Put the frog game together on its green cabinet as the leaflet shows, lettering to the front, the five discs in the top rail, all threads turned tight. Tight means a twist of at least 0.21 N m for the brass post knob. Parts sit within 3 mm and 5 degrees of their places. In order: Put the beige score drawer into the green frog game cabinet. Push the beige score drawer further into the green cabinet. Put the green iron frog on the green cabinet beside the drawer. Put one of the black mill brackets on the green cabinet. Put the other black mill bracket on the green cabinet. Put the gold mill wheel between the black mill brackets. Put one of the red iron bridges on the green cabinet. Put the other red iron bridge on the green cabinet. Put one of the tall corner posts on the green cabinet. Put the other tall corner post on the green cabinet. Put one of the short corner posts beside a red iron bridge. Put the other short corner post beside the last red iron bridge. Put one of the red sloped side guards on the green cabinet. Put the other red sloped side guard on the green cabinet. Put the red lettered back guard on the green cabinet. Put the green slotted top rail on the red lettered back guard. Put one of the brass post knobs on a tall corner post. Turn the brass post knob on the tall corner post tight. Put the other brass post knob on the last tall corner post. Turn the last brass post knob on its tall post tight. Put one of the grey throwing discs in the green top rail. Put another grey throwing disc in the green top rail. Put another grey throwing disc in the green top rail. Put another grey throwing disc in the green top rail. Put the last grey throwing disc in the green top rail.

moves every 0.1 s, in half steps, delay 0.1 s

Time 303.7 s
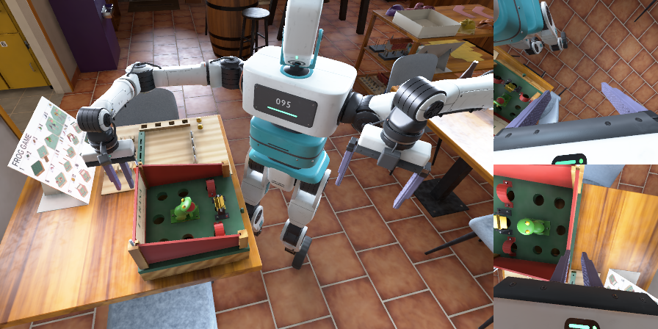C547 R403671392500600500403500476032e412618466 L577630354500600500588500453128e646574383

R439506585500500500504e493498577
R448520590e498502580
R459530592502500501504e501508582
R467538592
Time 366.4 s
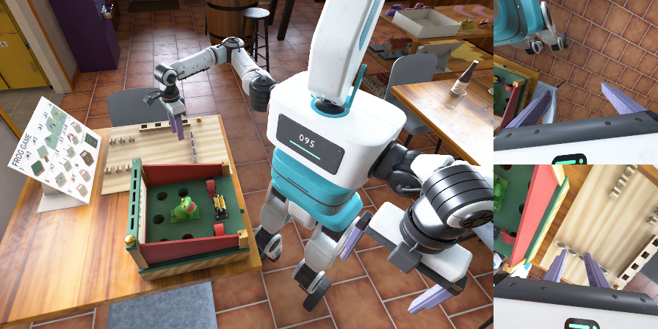C547 R434685471500600500435500576045e494617519 L567630301500600500572500430128e641574311

R506526601500466500500e555502513
R505526600502464501500e550500510
R506528601502464501500e544500507
R506528601502466501500e536502505
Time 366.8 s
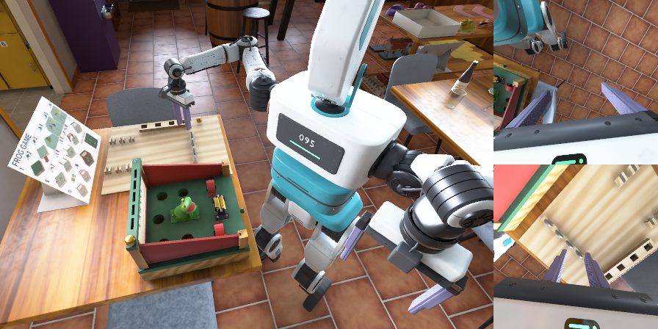C547 R435691494500600500417500556045e506617521 L567630301500600500572500430128e641574310

R506526601500466500500e526508503
R505528600501466498500e520506502
R506530598502466501500e515508502
R506530598502466501500e508510502
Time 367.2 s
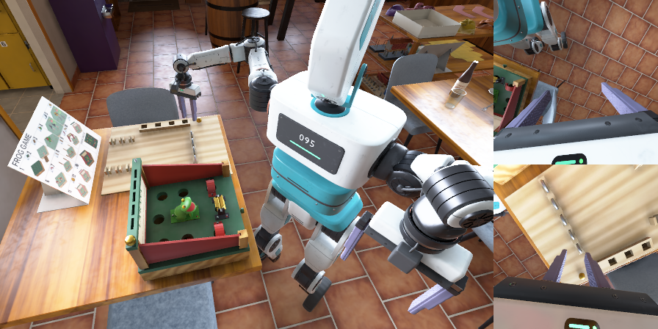C547 R437698516500600499406501533045e511619522 L567630301500600500572500430128e641574310

R506534598502468501500e498514499
R505540595502468501500e491520499
R503548590503470499500e486526496
R503554578502474501500
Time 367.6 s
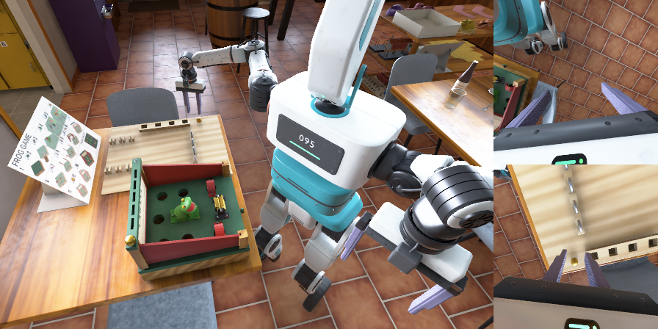C547 R438706538500600499400500509045e509623521 L567630301500600500572500430128e641574311

R501558554502482501500
R501558531502490501500
R498542511502494501500
R499526502
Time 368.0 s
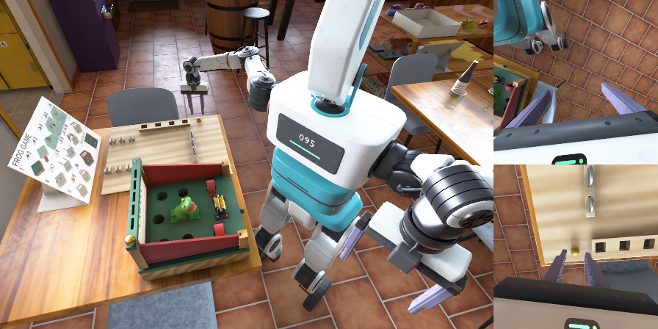C547 R439719548500600499400500497045e505629520 L567630301500600500572500430128e641573310

R498512499
hold
hold
hold
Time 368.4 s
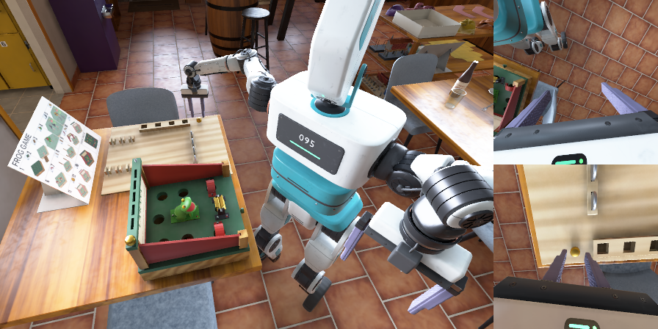C547 R439721548500600500400500496045e504630520 L567630301500600500572500430128e641573310

hold
R503510499
R503520499
R502528501
R500530500
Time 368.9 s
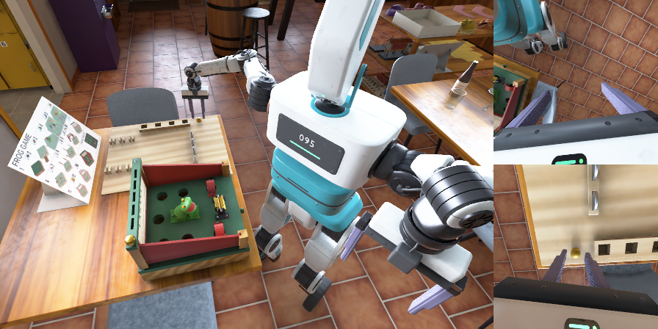C547 R439724548500600500400500496045e504631520 L567630301500600500572500430128e641573310

R500524500
R500516500
R500508500
hold
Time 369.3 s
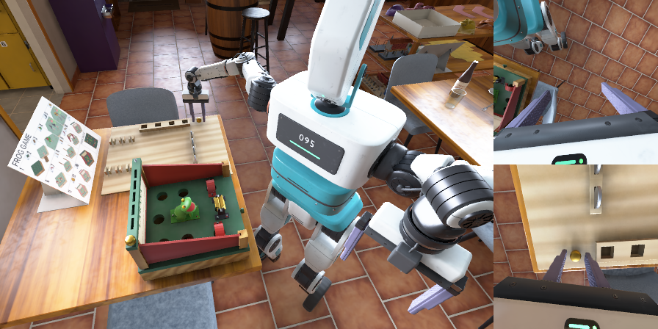C547 R439729548500600500400500496045e503633519 L567630301500600500572500430128e641573310

hold
R500500500500500500460
R500500500500500500460
R500500500500500500460
R500500500500500500461
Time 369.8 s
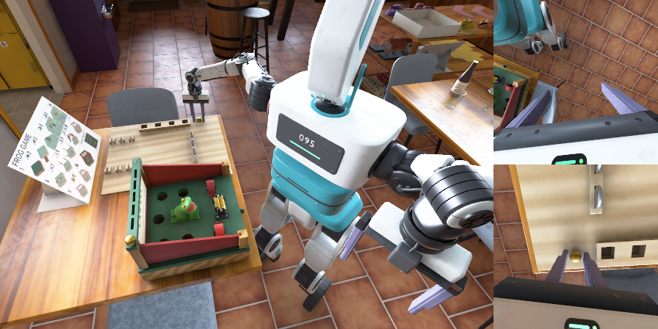C547 R439729548500600500400500496027e503633519 L567630301500600500572500430128e641573310

hold
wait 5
R501486498e508498502
R500470496e509490505
R497450482500494500500e512476507
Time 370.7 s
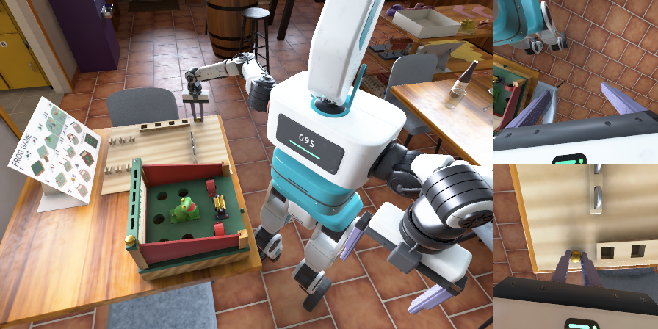C547 R439727548500600500400500497027e504632520 L567630301500600500572500430128e641573310

R489434463500488500500e517468507
R483434442500482500500
R480440423498474499500
R476450414498472499500
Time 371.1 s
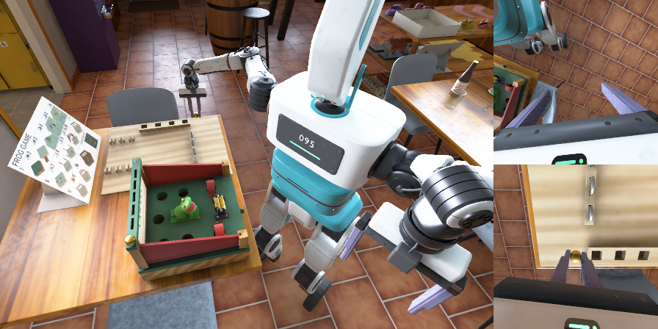C547 R436713538499600501401499485027e507624521 L567630301500600500572500430128e641574311

R473456411498470499500e487482499
R471460410498470499500e480488498
R470462411500470500500e472492496
R470462409500470500500e466492494
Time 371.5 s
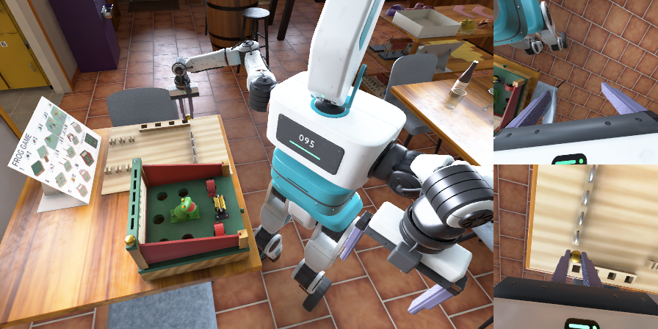C547 R430704518500600500407500463027e503621521 L567630301500600500572500430128e641573310

R470462409498472499500e463494492
R470464409498472499500
R466464411500470500500
R466464411500470500500
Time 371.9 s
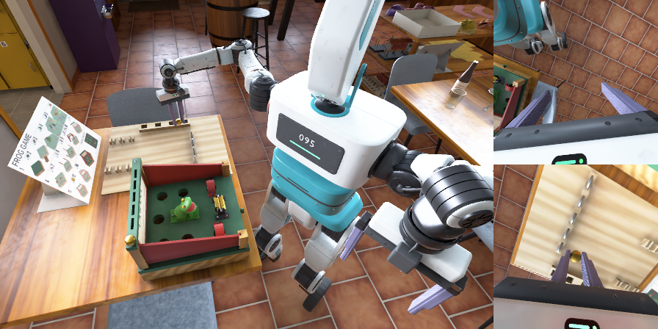C547 R423695498500600500418500443027e493619518 L567630301500600500572500430128e641573310

R466464411498472499500e443502479
R467464409498472499500e440506477
R467464409499472502500e438502471
R467464409499472502500e437500466
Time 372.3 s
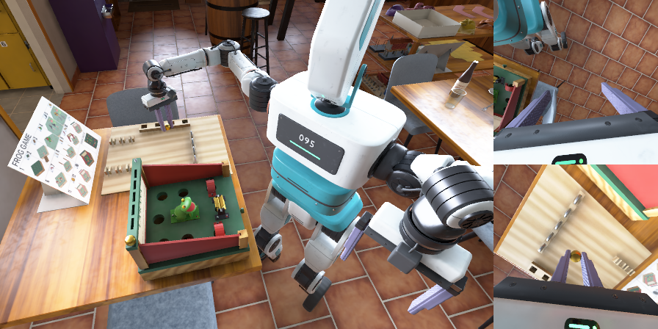C547 R415687478500600500433500426027e479619513 L567630301500600500572500430128e641573310

R469464410500470500500
R470464411500470500500
R471464410500472500500
R477462408498470499500
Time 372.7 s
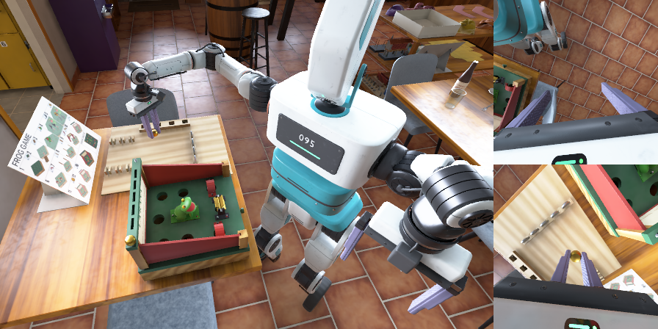C547 R408679458500600501451501413027e465619503 L567630301500600500572500430128e641573310

R481462406500470500500
R487462407499470502500
R493462408499468502500
R498466411500470500500
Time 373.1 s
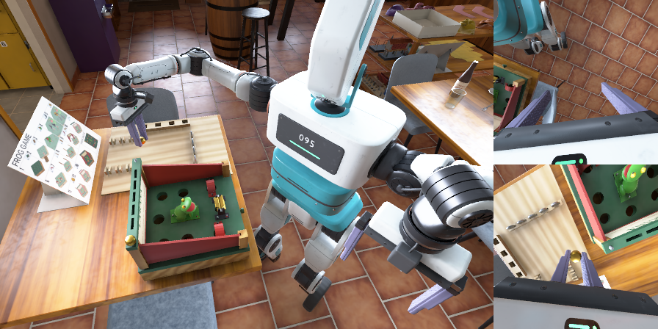C547 R405670437500600500473500404027e453618489 L567630301500600500572500430128e641573310

R503474419500474500500
R504488438500478500500
R502502457498484499500
R501512478
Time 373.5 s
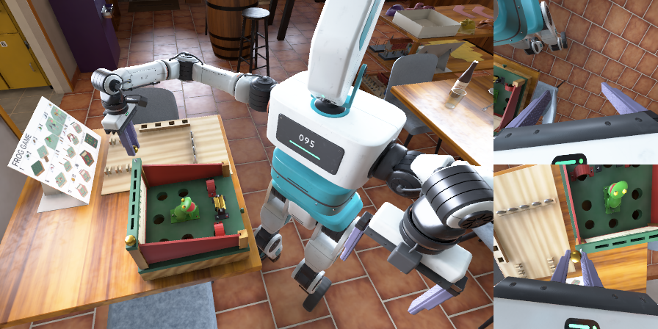C547 R405666421500600501492501400027e447617479 L567630301500600500572500430128e641573310

R501514494499498502500
R500510500
R499506502
hold
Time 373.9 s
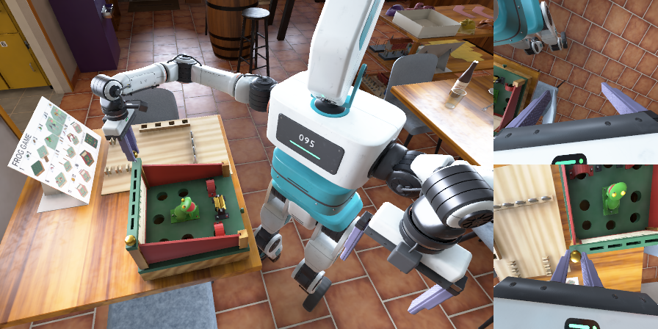C547 R405669419500600500494500400027e447618479 L567630301500600500572500430128e641573310

hold
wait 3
R501502498
R503504499
R502506501
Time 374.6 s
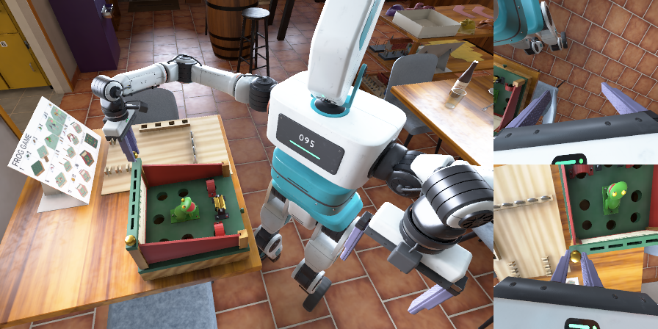C547 R405669419500600500494500400027e447618479 L567630301500600500572500430128e641573310

R502508501
R500508500
R500510500
R500512500
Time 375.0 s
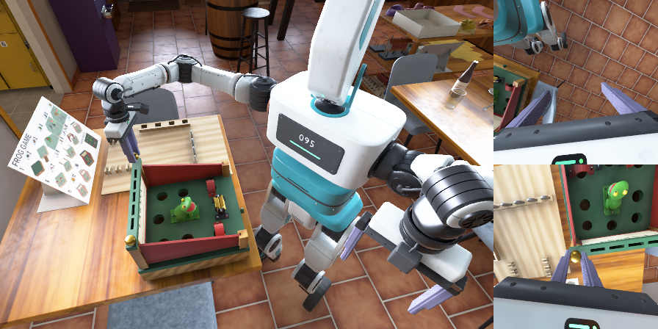C547 R405671419500600500494500400027e447618480 L567630301500600500572500430128e641573310

R500512500
hold
R500502500
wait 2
R500502500500546500500
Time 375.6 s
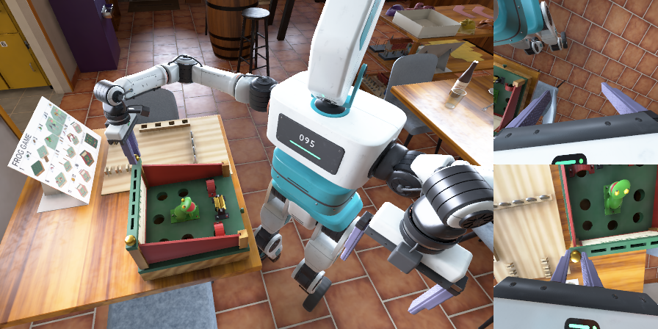C547 R405673419500600500494500400027e447618480 L567630301500600500572500430128e641573310

R500502500500590500500e503496499
R500502500500602500500
R500502500500604500500
R500502500500606500500
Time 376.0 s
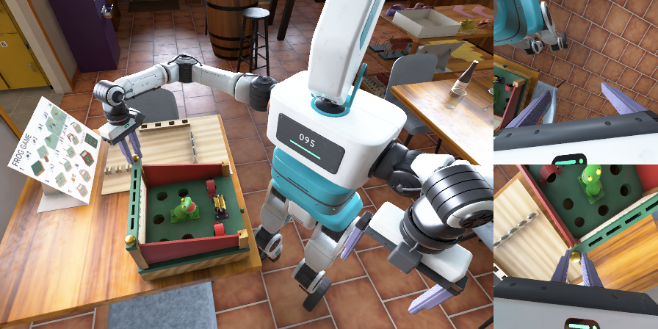C547 R405673419500600500436500423027e447618480 L567630301500600500572500430128e641573310

R500502500500606500500
R500502500500604500500
R500502500500604500500
R500502500500606500500e502494501 Le499500502
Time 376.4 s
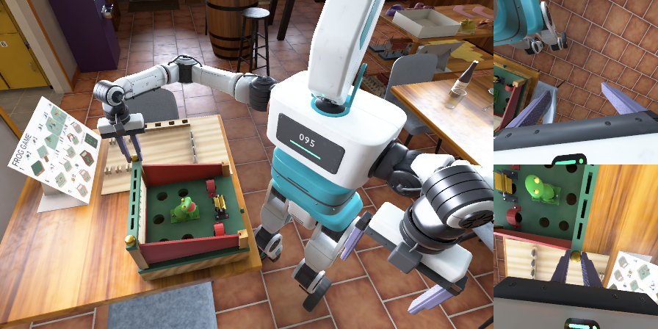C547 R405673419500600500400500493027e447619480 L567630301500600500572500430128e641573310

R500502500500606500500
R500502500500604500500
R500502500500604500500
R500502500500606500500
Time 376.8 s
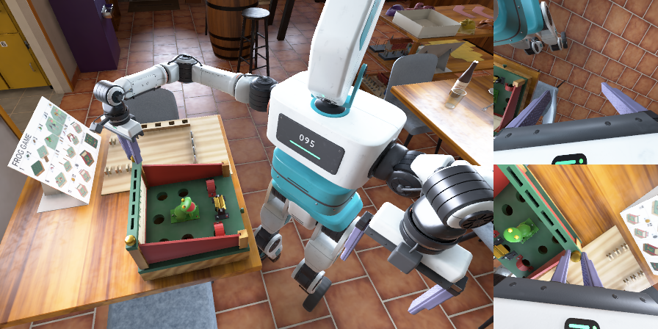C547 R405673419500600500426500567027e447618480 L567630301500600500572500430128e641573311

R500502500500606500500
R500502500500604500500
R500502500500604500500
R500502500500606500500
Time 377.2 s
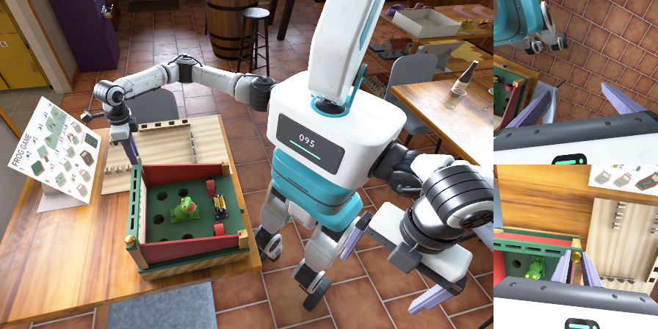C547 R405673419500600500498500600027e447618480 L567630301500600500572500430128e641573311

R500500500500606500500e500494500 Le500502500
R500500500500604500500
R500500500500604500500
R500500500500606500500
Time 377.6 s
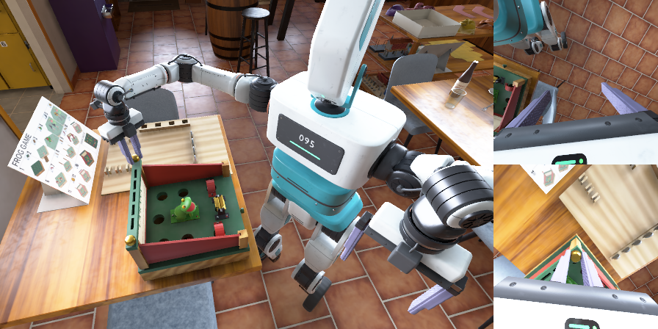C547 R405673419500600500571500571027e447618480 L567630301500600500572500430128e641573311

R500500500500606500500
R500500500500604500500
R500502500501598498510
R500500500501564498500
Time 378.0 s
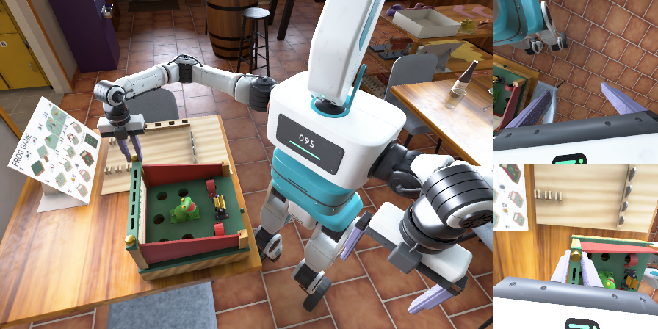C547 R405673419500600500600500498027e447618480 L567630301500600500572500430128e641573311

R500500500500528500500
hold
R500500500500502500500
hold
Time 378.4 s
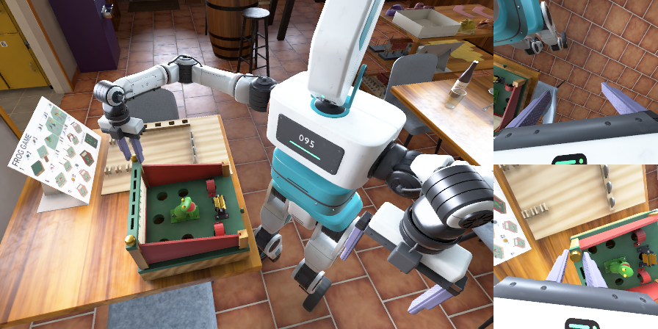C547 R405673419500600500597500477037e447618480 L567630301500600500572500430128e641573311

hold
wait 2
R500500500500454500500
R500500500500410500500e501496498
R500500500500396500500
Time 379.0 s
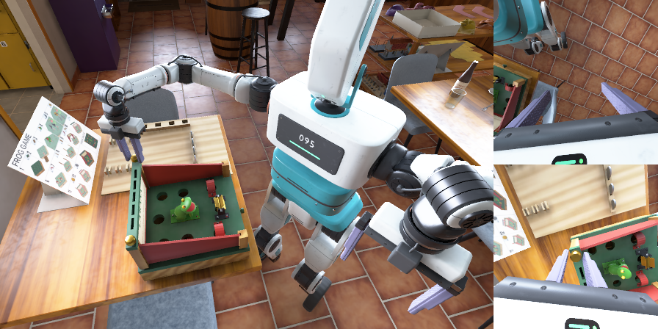C547 R405673419500600500600500501037e447618480 L567630301500600500572500430128e641573311

R500500500500394500500
R500502500500394500500
R500500500500394500500
R500500500500394500500
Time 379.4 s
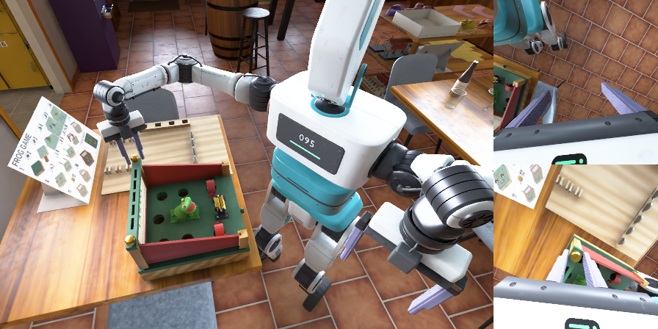C547 R405673419500600500568500573037e447618480 L567630301500600500572500430128e641573310

R500500500500396500500e500494500 Le500502500
R500500500500396500500
R500498500498394499500
R500500500500394500500
